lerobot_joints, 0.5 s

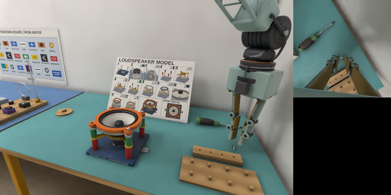R joints 50 54 71 0 56 -8, 653 -737 51, 0 0 -100, -67 -75 0, 23. Torso joints 19. Camera 95 -565 375, 89 27 -36, 30 -95 2
{"j1.pos": 49.8, "j2.pos": 53.6, "j3.pos": 70.6, "j4.pos": 0.1, "j5.pos": 55.6, "j6.pos": -8.2, "grip.pos": 13, "t1.pos": 19.0}

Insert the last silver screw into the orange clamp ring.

{"j1.pos": 49.4, "j2.pos": 54.0, "j3.pos": 69.7, "j4.pos": 0.1, "j5.pos": 56.3, "j6.pos": -39.4, "grip.pos": 13, "t1.pos": 19.0}
